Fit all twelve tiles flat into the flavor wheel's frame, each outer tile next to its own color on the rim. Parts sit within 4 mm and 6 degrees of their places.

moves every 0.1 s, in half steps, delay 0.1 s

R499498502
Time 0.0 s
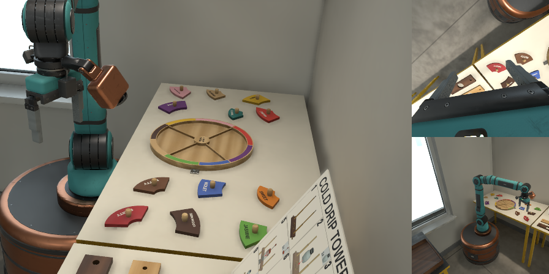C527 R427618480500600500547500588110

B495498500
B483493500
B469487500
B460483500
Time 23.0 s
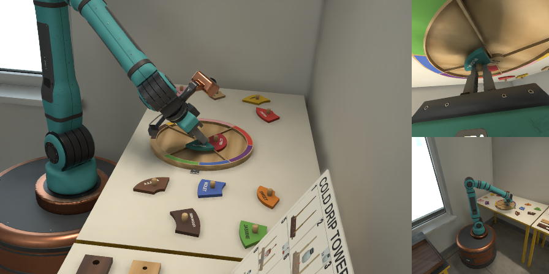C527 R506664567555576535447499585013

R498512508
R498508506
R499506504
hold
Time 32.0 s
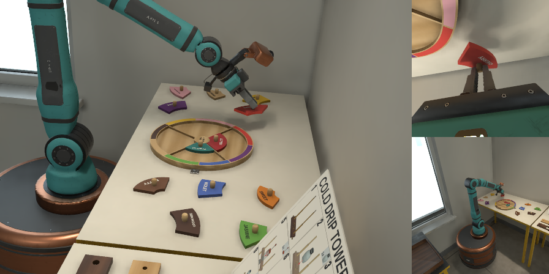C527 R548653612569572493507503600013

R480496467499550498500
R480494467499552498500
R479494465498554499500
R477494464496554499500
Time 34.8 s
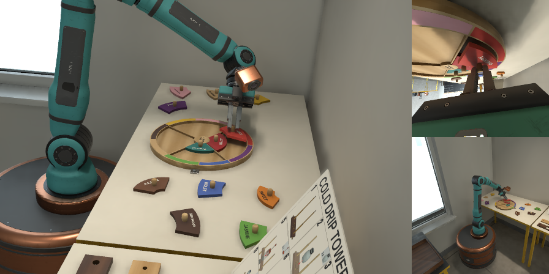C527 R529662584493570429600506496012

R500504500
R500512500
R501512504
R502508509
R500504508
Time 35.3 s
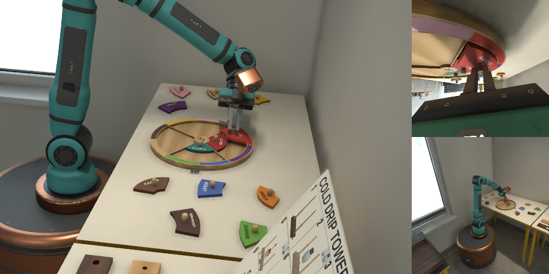C527 R530664584493570429600506496013

R499506504503500497500
R498508499508500492500
R497510497511500489500
R497508497511500489500
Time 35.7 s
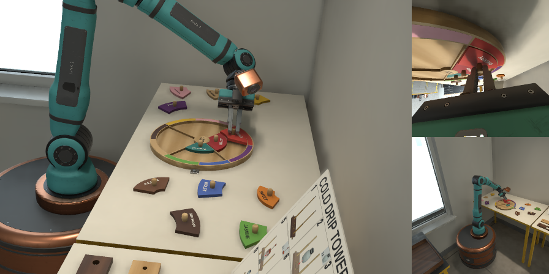C527 R530665585495571430600504496013

R497506497
hold
hold
hold
R498500499502500501522
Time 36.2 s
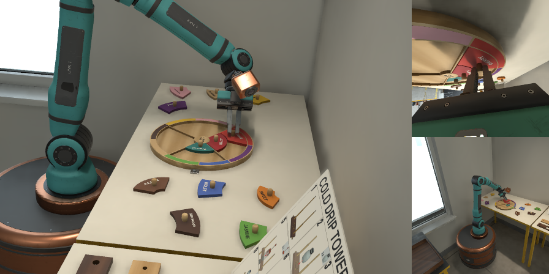C527 R530666585497574433600500496012

hold
hold
hold
R498494499
R498482499
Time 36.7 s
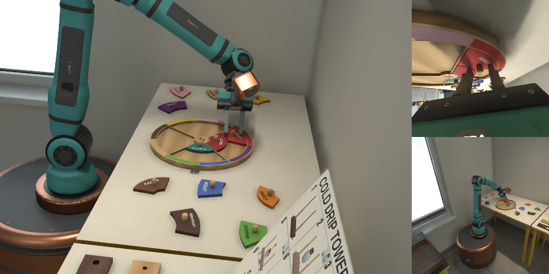C527 R530666585497575434600501496034

R497464495
R491446479
R487434457
R479436421
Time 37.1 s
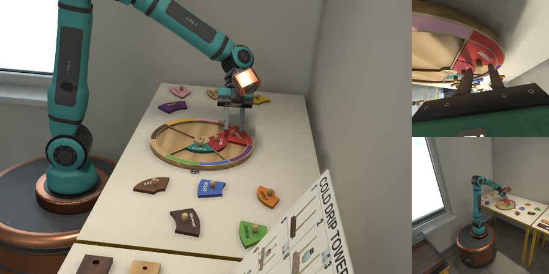C527 R529661583497575434600501496034

R472446392
R465464367
R462476356499498498500
R459488351
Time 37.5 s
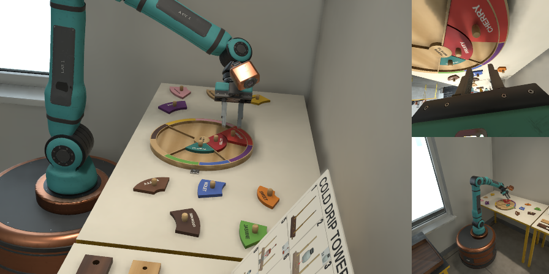C527 R525654567497575434600501496034

R459494349498498499500
R459498349498498499500
R462500354
R464504363498498499500
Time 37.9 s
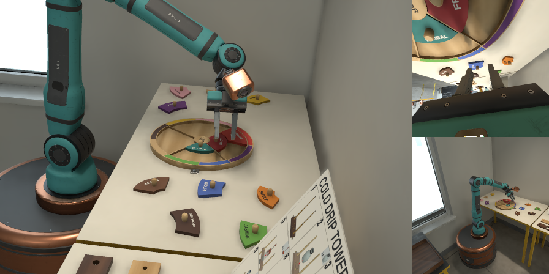C527 R520653546498575434600500497034

R468508379
R472514399
R478518417
R483522441
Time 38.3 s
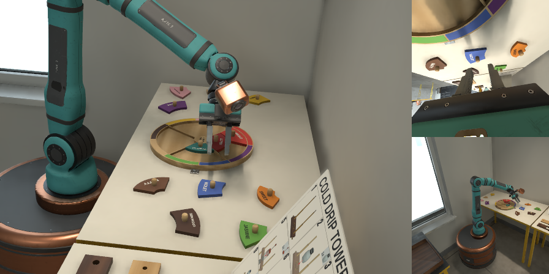C527 R515654526499575434600500498034

R488522461
R493518481
R496510491
hold
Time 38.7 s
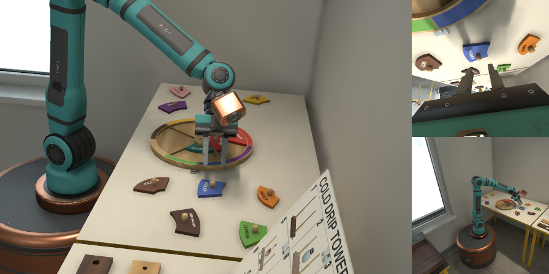C527 R513658518499575434600500498034

R498500499
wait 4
R499498502
hold
hold
R499510496500498500500
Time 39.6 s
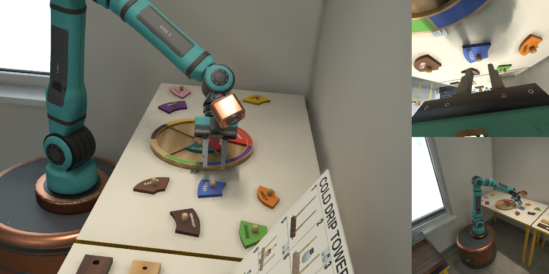C527 R513659518499575433600500498034

R499522487
R498532479
R499538475
R498536477
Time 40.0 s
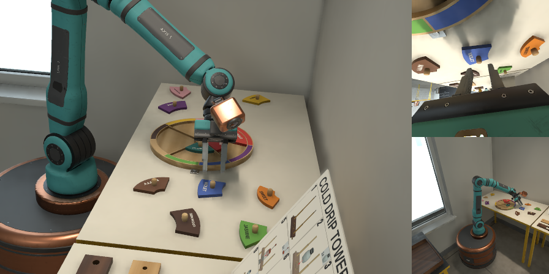C527 R513662516499575434600500499034

R497532481
R498524485
R499516489
hold
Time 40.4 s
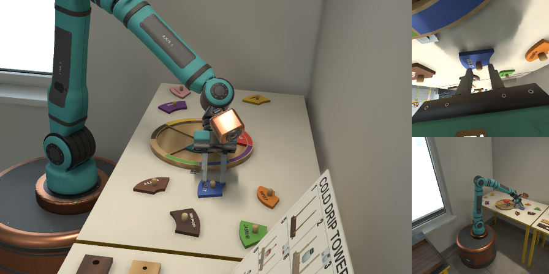C527 R513667513499575434600500499034

hold
hold
R498498501500500500466
hold
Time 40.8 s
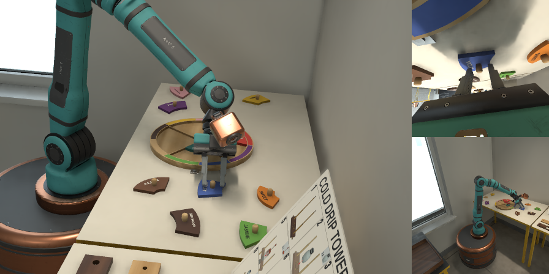C527 R513668512499575433600500499034

hold
hold
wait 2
R500484500
R499468502
